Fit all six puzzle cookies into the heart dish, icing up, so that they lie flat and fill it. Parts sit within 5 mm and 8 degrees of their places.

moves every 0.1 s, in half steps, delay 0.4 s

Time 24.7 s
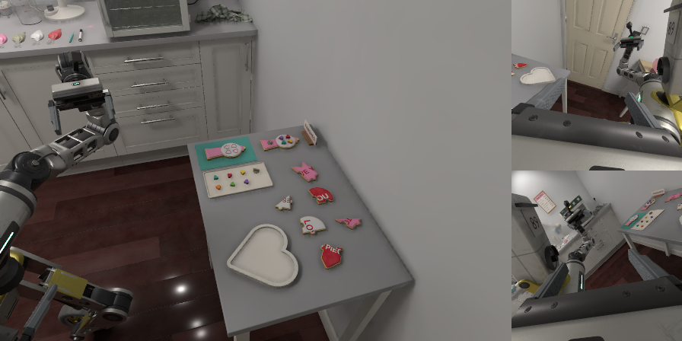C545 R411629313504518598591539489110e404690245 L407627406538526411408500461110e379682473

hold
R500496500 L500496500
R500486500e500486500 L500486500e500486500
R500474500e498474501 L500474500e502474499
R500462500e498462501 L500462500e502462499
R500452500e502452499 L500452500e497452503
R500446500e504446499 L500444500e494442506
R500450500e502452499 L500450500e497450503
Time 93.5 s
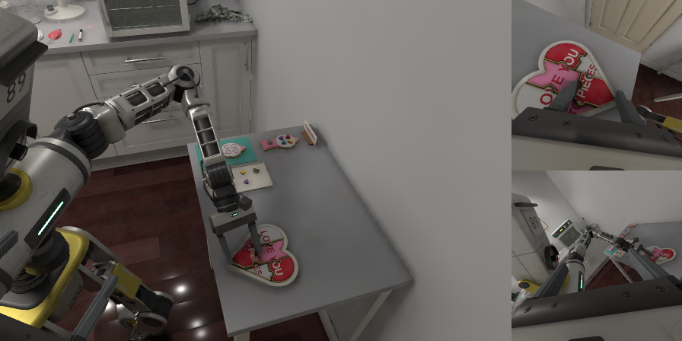C545 R450591300517518597589539476110e434651233 L502694360531571437411498454070e457624454

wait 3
L500490500
L501478502
L501456508500496500500
L502438516502494499533
L503428527502490499500
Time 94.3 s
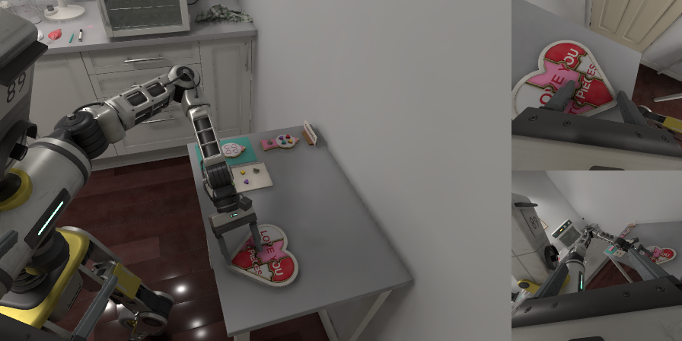C545 R450591300517518597589539476110e434651233 L502694360531571437411498454077e457624454

L506428536502486499500
L508438540502484499500
L508450540502484499500
L507466532502488499500
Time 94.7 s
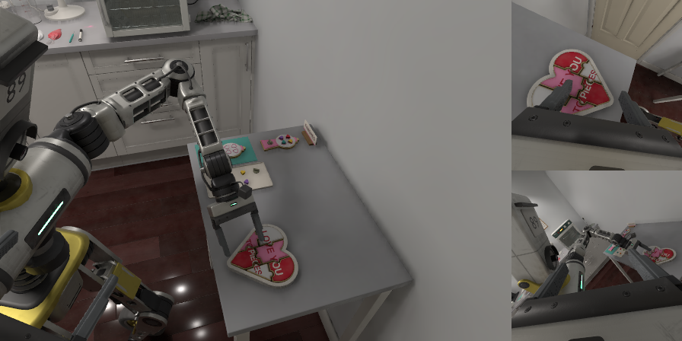C545 R450591300517518597589539476110e434651233 L503683362534571438413499451101e454622456

L504478522502492499500
L502488512500496500500
L502494506500498500500
hold
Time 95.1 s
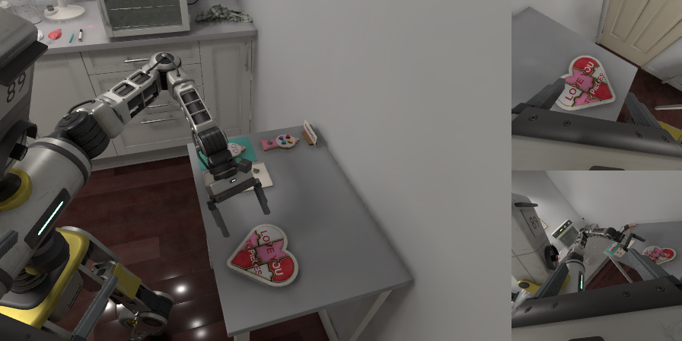C545 R450591300517518597589539477110e434651233 L504671371541572443419500442110e445620462

hold
hold
hold
hold
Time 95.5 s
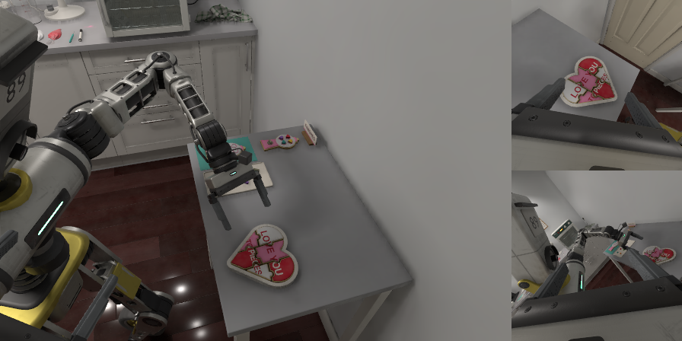C545 R450591300517518597589539476110e434651233 L504668373542572445420500439110e442620463

hold
hold
hold
hold
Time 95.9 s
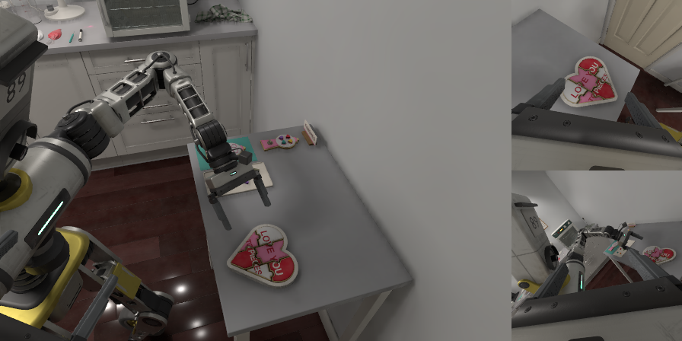C545 R450591300517518597589539476110e434651233 L504668373543572445420500439110e442620463

hold
hold
hold
hold
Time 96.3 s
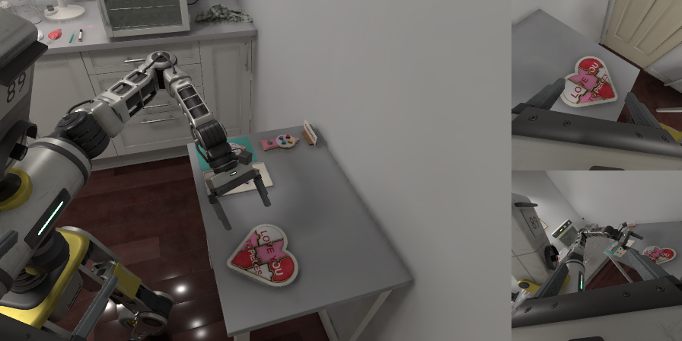C545 R450591300517518597589539476110e434651233 L504668373542572445420500439110e442620463

done
